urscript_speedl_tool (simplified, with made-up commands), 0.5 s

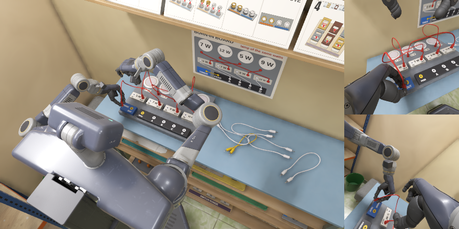R -284 906 795, -19 98 10, -86 -21 47, 41, tips 15 8 117, 15 85 117, 7 44 74, -10 40 66, -21 39 60. L -361 1066 787, 30 89 -34, -50 -15 -86, 5, tips 15 -35 124, 24 -56 126, 6 -55 125, -10 -43 56, -22 -42 51. Base. Camera 1202, -8 83 55, 100 9 0

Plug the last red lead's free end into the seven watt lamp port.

right: speedl(in_tool([0.000, -0.047, -0.010, 0.01, -0.03, 0.13]), a=5)
right: rq_move(145)
right: set_thumb([0.000, 0.000, 0.000])
right: set_index([0.000, 0.000, 0.000])
right: set_middle([0.000, 0.000, 0.000])
right: set_ring([0.000, 0.000, 0.000])
right: set_little([0.000, 0.000, 0.000])
left: speedl(in_tool([-0.002, -0.004, 0.000, 0.01, -0.01, 0.02]), a=5)
left: rq_move(255)
left: set_thumb([0.000, 0.000, 0.000])
left: set_index([0.000, 0.000, 0.000])
left: set_middle([0.000, 0.000, 0.000])
left: set_ring([0.000, 0.000, 0.000])
left: set_little([0.000, 0.000, 0.000])
set_base([0.000, 0.000, 0.000])
